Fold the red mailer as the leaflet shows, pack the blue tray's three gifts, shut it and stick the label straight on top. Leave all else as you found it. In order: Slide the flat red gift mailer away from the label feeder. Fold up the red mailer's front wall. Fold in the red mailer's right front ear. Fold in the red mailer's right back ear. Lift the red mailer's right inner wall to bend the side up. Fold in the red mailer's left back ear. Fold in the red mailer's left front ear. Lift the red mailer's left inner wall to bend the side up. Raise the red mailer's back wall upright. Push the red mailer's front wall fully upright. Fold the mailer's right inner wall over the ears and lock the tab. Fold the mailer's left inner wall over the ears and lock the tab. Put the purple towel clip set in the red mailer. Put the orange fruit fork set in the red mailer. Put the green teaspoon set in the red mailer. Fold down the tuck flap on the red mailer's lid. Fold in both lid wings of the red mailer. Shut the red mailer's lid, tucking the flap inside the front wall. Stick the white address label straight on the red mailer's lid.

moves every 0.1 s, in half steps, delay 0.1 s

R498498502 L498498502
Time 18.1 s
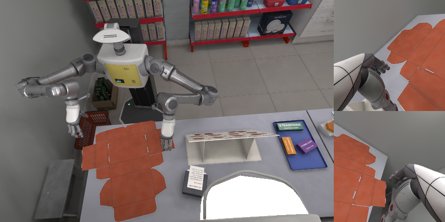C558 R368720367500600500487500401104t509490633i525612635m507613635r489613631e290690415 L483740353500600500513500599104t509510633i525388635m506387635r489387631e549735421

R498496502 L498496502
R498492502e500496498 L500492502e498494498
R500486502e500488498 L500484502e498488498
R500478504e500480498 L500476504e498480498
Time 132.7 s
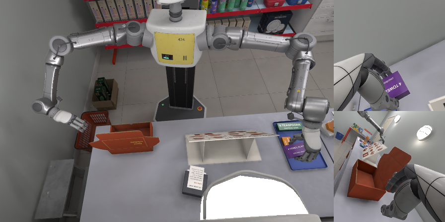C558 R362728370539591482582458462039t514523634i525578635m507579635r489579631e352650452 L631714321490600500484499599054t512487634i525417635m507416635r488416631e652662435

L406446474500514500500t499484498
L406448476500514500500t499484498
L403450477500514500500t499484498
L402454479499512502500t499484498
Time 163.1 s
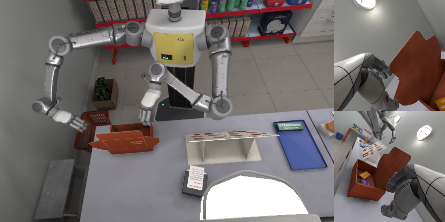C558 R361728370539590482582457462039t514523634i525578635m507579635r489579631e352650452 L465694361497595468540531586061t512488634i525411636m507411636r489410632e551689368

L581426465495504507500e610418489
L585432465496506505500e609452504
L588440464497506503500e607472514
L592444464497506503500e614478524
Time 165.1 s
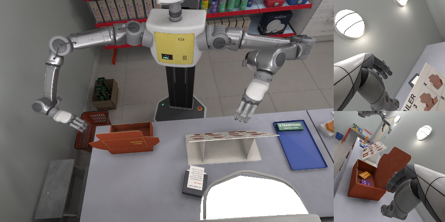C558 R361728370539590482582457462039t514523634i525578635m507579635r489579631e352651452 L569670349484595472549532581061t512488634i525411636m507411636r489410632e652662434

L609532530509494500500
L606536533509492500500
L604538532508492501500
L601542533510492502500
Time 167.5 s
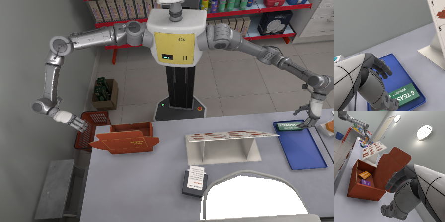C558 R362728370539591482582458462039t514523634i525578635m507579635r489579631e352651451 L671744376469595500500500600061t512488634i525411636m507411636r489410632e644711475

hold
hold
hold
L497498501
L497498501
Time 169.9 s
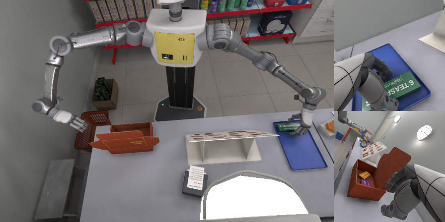C558 R362728370539590482582457462039t514523634i525578635m507579635r489579631e352651452 L670764374469595500500500600059t512488634i525412636m507413636r489412632e639719471

Lt500499500i500505500m500506500r500505500
L500498500t500499500i500506500m500506500r500506500
Lt500499500i500506500m500506500r500506500
Lt500499500i500506500m500506500r500506500
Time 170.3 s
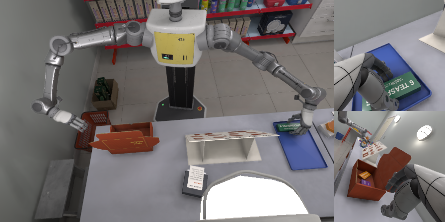C558 R362728370539590482582457462039t514523634i525578635m507579635r489579631e352651451 L670764373469595500500500600052t512488634i525420636m507421636r489419632e639719471

Li500506500m500506500r500506500
Li500506500m500506500r500506500
Li500506500m500506500r500506500
Lt500499500i500503500m500500499r500506500
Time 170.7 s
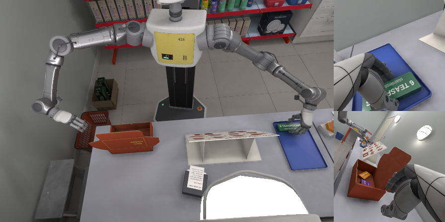C558 R362728370539590482582457462039t514523634i525578635m507579635r489579631e352651451 L670764373469595500500500600046t512489634i525426636m507427636r489427632e639719471

Lt501491500i500503499m500502499r500502499
Lt501484499i499504499m500502499r500502499
Lt502480498i499507498m499505499r500503499
Lt501482498r500503499
Lt501483498
Lt501484498m500505498
Lt501484498
Lt501484498
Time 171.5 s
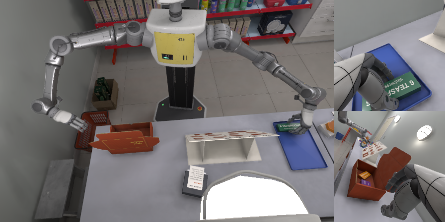C558 R362728370539590482582457462039t514523634i525578635m507579635r489579631e352651451 L670764373469595500500500600043t512487634i525428636m506428635r489428632e639719471

L499492502t501484498
L497454497t501484498
L495416487500502500500t501484498
L480406461500508500500t501484498
L465422436502512501500t500484498
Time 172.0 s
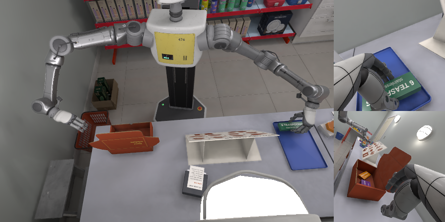C558 R362728370539591482582458462039t514523634i525578635m507579635r489579631e352651452 L669756372469595500500500600043t512487634i525428636m506428635r489428632e641716471

L456436420504514502500t500484498
L452442416502514501500t500484498
L447444418502514501500t500484498
L444444423502514501500t500484498
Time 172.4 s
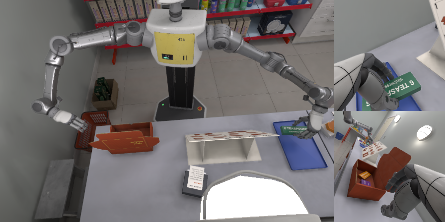C558 R362728370539591482582458462039t514523634i525578635m507579635r489579631e352651451 L661743356469595505510498600043t512487634i525428636m506428635r489428632e645709457

L442444424502514501500t500484498
L436446426500512500500t500484498
L434444427500512500500t500484498
L429446432500512500500t500484498
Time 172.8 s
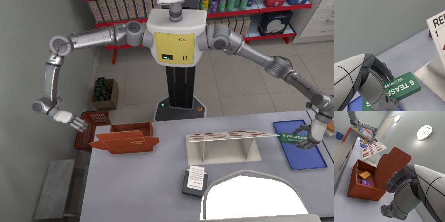C558 R362728370539591482582458462039t514523634i525578635m507579635r489579631e352650452 L648732340469595510520496598043t512487634i525428636m506428635r489428632e645703440

L425446437500512500500t500484498
L421448441499512502500t500484498
L418446447499510502500t500484498
L414448452499510502500t500484498
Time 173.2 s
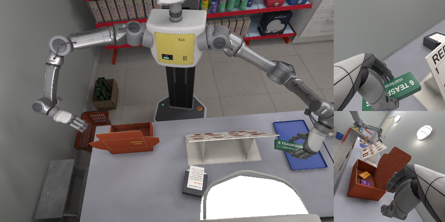C558 R362728370539591482582458462039t514523634i525578635m507579635r489579631e352650452 L633722326470594514529495596043t512487634i525428636m506428635r489428632e642698425

L409450458499508502500t500484498
L407452464499508502500t499484498
L404452469497508501500t499484498
L404452475497508501500t499484498
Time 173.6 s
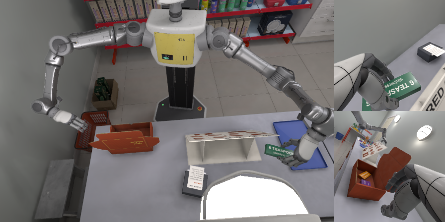C558 R362728370539591482582458462039t514523634i525578635m507579635r489579631e352650452 L614712316470594516535495594043t512487634i525428636m506428635r489428632e636695413

L401454483497506503500t499484498
L400456489497506503500t499484498
L397458496t499484498
L396458503497504503500t499484498
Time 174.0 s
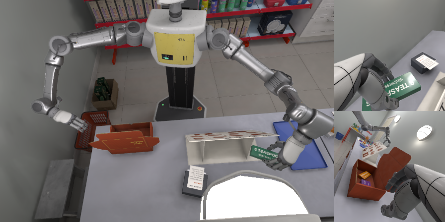C558 R362728370539591482582457462039t514523634i525578635m507579635r489579631e352650452 L593703312471594516540497592043t512487634i525428636m506428635r489428632e631694404

L396460507497504503500t499484498
L399462512497504501500t499484498
L398464519497504501500t499484498
L398466523497504503500t499484498
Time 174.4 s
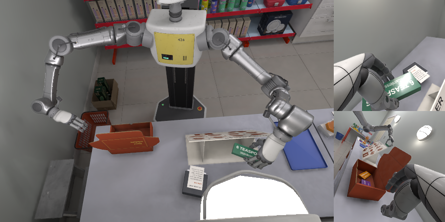C558 R362728370539591482582457462039t514523634i525578635m507579635r489579631e352650452 L571695312471594515542499591043t512487634i525428636m506428635r489428632e625694397

L398468529t499484498e458510466
L399470532497502501500t499484498
L399472537497502501500t499484498
L400474539497502501500t499484498
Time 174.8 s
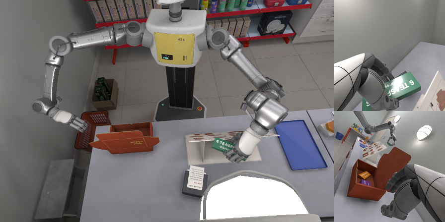C558 R361728370539590482582457462039t514523634i525578635m507579635r489579631e352650452 L549689318470594513544501590043t512487634i525428636m506428635r489428632e617695391

L403474543497500503500t498484498
L402476544497500503500t498484498r500502499
L404480550497500501500t498484498
L404482550t498484498
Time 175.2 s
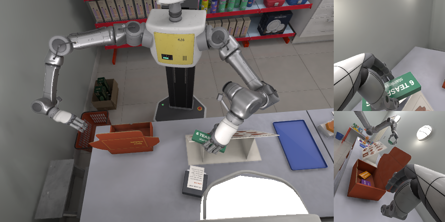C558 R361728370539590482582457462039t514523634i525578635m507579635r489579631e352650452 L528685326470595511544503590043t512487634i525428636m506428635r489428632e609695385

L405484552497500501500t498484498
L407486553496500500500t498484498
L408490556t498484498e429504469
L408492556497500501500t498484498r500502500
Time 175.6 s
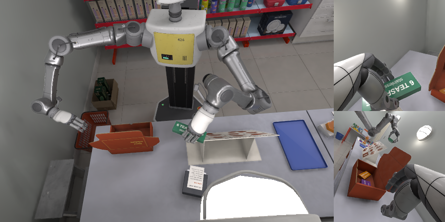C558 R361728370539590482582457462039t514523634i525578635m507579635r489579631e352650452 L507682336470595509544505590043t512487634i525428636m506428635r489428631e597695378

L407496558t498484498
L406500559498498499500t498484498
L409508558t498484498r500503499e427484477
L409512558498498499500t498484498e435476478
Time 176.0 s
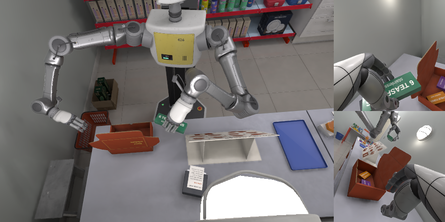C558 R361728370539590482582457462039t514523634i525578635m507579635r489579631e352650452 L487682348470595507543507590043t512487634i525428636m506428635r489427632e580694372

L411518555498496499500t498484498e428486484
L411526555t498484498e416502492
L412534551500496500500t497484498e413514499
L415544546500494500500t497484498e417520505
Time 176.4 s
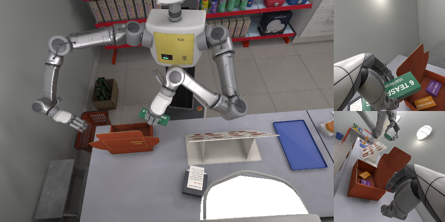C558 R361728370539590482582457462039t514523634i525578635m507579635r489579631e352650452 L467686359471596505541507591043t512487634i525428636m506428635r489428632e565692368

L420554539502492501500t497484498e423524512
L425562532502492501500t497484498
L430572524502492501500t497484498
L434582515502492501500t497484498
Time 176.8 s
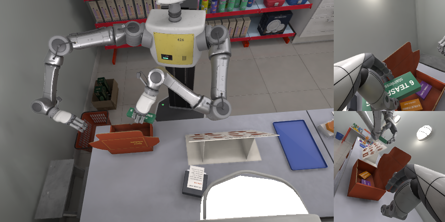C558 R361728370539590482582457462039t514523634i525578635m507579635r489579631e352650452 L449698367471596505536506593043t512487634i525428636m506428635r489428632e548696370

L441590505504490500500t497484498e466524518
L449592497504490502500t497484498e476508509
L457594488505490502500t497484498e481518514
L464596482505490502500t497484498e481536522
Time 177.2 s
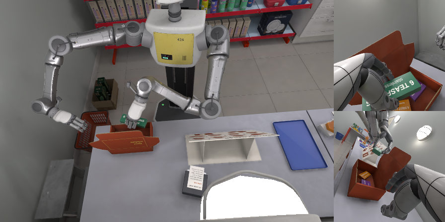C558 R361728370539590482582457462039t514523634i525578635m507579635r489579631e352650452 L436717368471596505530504595043t512487634i525428636m506428635r489428632e540702374

L469598476505488502500t497484498e480540526
L474592475504490502500t497484498e482536525
L486558483502494501500t497484498r500502500
Lt497484498
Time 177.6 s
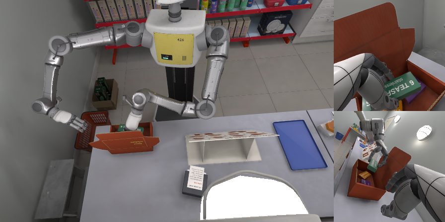C558 R361728370539590482582457462039t514523634i525578635m507579635r489579631e352650452 L428737364470595506522500597043t512487634i525428636m506428635r489428631e536709379

Lt496484498
Lt496484498r500503499
Lt496484498
Lt496484498
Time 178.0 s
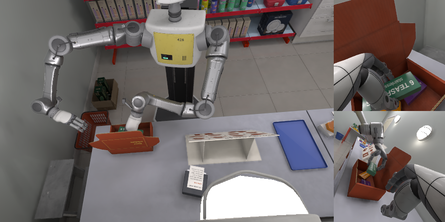C558 R361728370539590482582457462039t514523634i525578635m507579635r489579631e352650452 L427740363470595506522500598043t512487634i525428636m506428635r489428632e536710380

L504496500t496484498
L506496501t496484498
Lt496484498
Lt496484498
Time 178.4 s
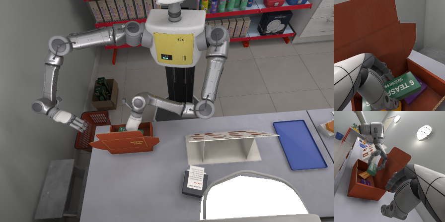C558 R361728370539590482582457462039t514523634i525578635m507579635r489579631e352650452 L428740363470595506521500598043t512487634i525428636m506428635r489428632e536711380

Lt496484498
Lt496484498
L501512503t496484498
L501542503t496484498
L501564503t496484498
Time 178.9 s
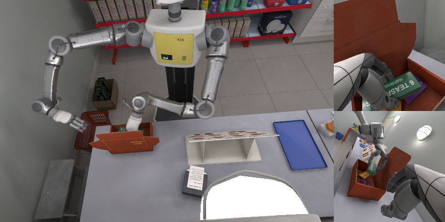C558 R361728370539590482582457462039t514523634i525578635m507579635r489579631e352650452 L428741363470595506521500598043t512487634i525428636m506428635r489428632e536711380

L501568503t496484498e503526519
L503558503t495484498e501520513
L504540502t495484498e500516511
L503524503t495484498e497510507
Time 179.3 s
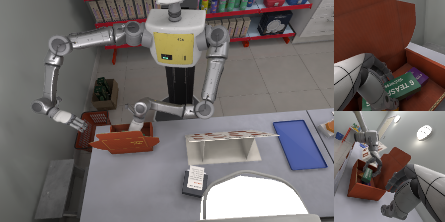C558 R361728370539590482582457462039t514523634i525578635m507579635r489579631e352650452 L427755363470595506521500598043t512487634i525428636m506428635r489428632e537717384

Lt495484498
Lt495484498
Lt495484498
Lt495484498
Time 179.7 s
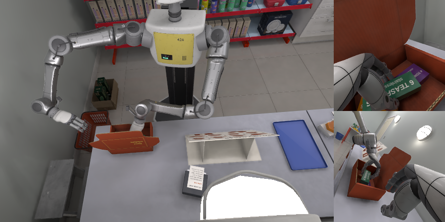C558 R361728370539590482582457462039t514523634i525578635m507579635r489579631e352650452 L427759363470595506521500598043t512487634i525428636m506428635r489428632e538718385

Lt495484498
L502498501t496488499i499505499m500504499r500502499
Lt499496500i500502500m500501500r500501500
Lt500501500i500499500m500499500r500499500
hold
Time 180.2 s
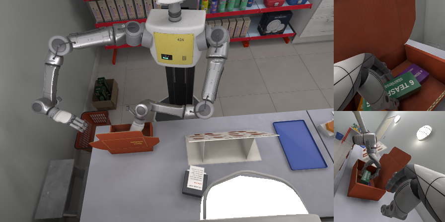C558 R361728370539590482582457462039t514523634i525578635m507579635r489579631e352650452 L427759363470595506521500598044t512488634i525428636m507428635r488428632e538718385

Li500499500m500499500r500499500
Lt500501500i500499500m500499500r500499500
Lt500502500i500497500m500497500r500497500
Lt499505500i500491500m500492500r500492500
Lt500503500i500489500m500488500r500489500
Lt500499500i500491500r500490500
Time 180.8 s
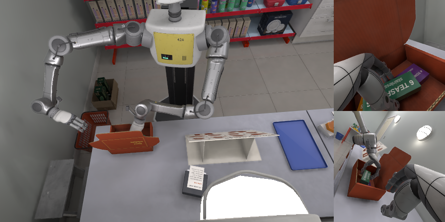C558 R361728370539590482582457462039t514523634i525578635m507579635r489579631e352650452 L427759363470595506521500598052t512491634i525423636m507423636r488423632e538718385

Lt501496500
Lt501496500
Lt501496500
hold
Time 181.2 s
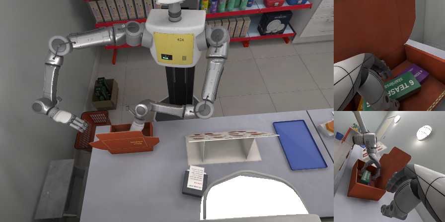C558 R361728370539590482582457462039t514523634i525578635m507579635r489579631e352650452 L427759363470595506521500598059t512489634i525414636m507413636r488413632e538718385

Lt500497500
L502500501 E498500
Lt500497500 E483499
E454498
Lt501497500 E419497
E388495
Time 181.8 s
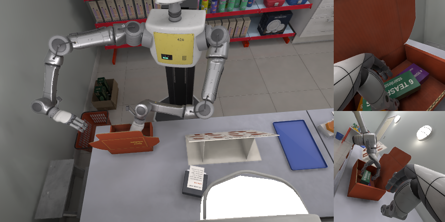C558 R361728370539590482582457462039t514523634i525578635m507579635r489579631e352650452 L427759363470595506521500598058t512488634i525414636m507413636r488413632e538718385

E370494
Lt500497500 E366494
E380495
E407496
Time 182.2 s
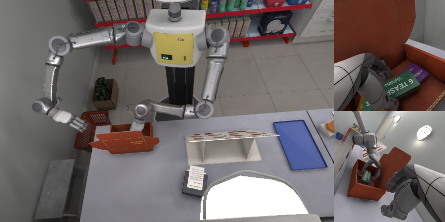C558 R361728370539590482582457462039t514523634i525578635m507579635r489579631e352650452 L427759363470595506521500598057t513486634i525414636m507413636r488413632e538718385

E444498
hold
hold
Lt500499500
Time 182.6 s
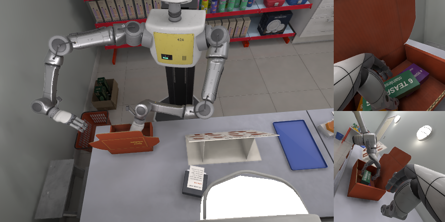C558 R361728370539590482582457462039t514523634i525578635m507579635r489579631e352650452 L427759363470595506521500598056t513486634i525414636m507413636r488413632e538718385

hold
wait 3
Re496522506
Re493534513
Re494534514
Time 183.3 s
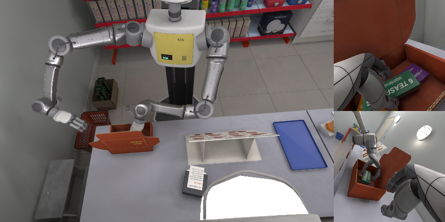C558 R361728370539590482582457462039t514523634i525578635m507579635r489579631e351651453 L427759363470595506521500598056t513486634i525414636m507413636r488413632e538718385

Re495534512 Lt500499500
Re495538512 Lt500499500
Re495540512 Lt500501500
Re497540511 Lt500501500e496502502
